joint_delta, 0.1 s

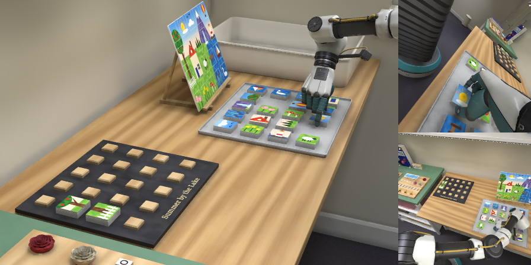R joints 4 63 48 102 -87 -111, 252 -612 21, 0 0 -100, 38 92 0, 29, tips 15 16 124, 15 77 125, 6 44 64, -10 42 57, -22 42 51. Torso joints 399. Base. Camera 585 958 686, 0 -91 -42, -100 -1 3

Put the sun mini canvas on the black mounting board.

R458529542544516521484t500508499i500491499m500500500r500501500l501499500 B500500500
